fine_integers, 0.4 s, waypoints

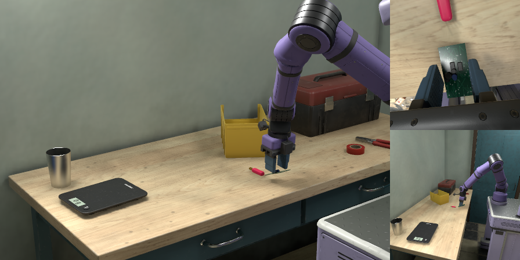R 676 123 57, 10 -1 -100, 1 -100 1, 39. Camera -726 1382 793, 78 -54 -31, -57 -82 -2
67557,12340,5735,31285,102,1491,3883

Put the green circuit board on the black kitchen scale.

67461,12309,6889,31287,99,1907,75
